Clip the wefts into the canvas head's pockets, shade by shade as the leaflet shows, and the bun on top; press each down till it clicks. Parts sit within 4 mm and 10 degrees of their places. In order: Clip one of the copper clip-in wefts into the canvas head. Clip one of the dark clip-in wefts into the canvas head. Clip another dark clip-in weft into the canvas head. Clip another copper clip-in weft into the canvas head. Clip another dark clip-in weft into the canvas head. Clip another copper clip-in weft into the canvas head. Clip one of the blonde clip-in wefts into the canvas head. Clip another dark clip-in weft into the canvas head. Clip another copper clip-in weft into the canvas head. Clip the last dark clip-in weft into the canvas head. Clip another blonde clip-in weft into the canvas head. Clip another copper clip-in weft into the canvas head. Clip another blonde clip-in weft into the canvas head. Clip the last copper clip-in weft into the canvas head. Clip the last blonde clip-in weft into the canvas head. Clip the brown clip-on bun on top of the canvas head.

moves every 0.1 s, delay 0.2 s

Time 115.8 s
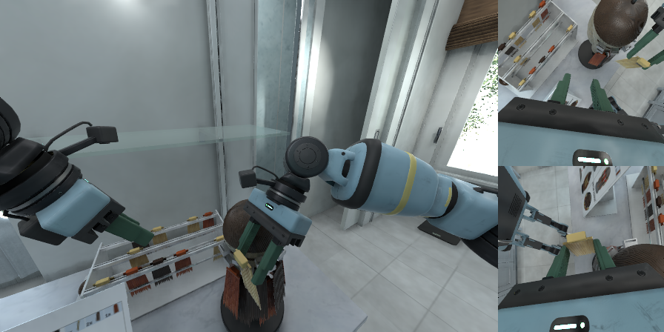C520 R503567306453582467443500582045e595541298 L454551310529584545585499447039e372526254

R548513520500506500500e534511479 L480548530502476500500
R543514529499505501500e524511484 L480542529500474501500
R537514536499504501500e513510491 L481535528497472501500
R531515541499504501500e503509498 L482529526494472500500
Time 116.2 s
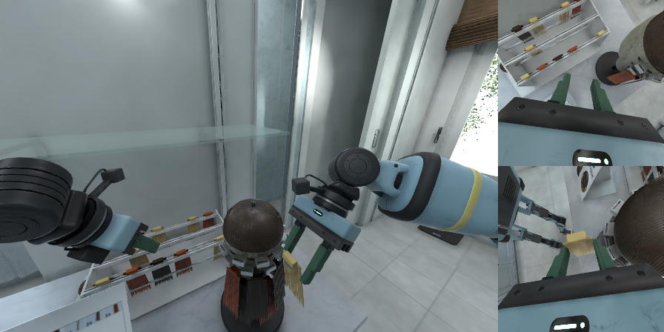C520 R525573311450582472451500587045e614545288 L445572323513583554598499478039e371533256

R525517545499504501500e497508502 L485526523492473499500
R517519546500505501500 L488524521491475499500
R510521546500506501500 L490524520490478499500
R501520542500506501500 L492524519492482498500
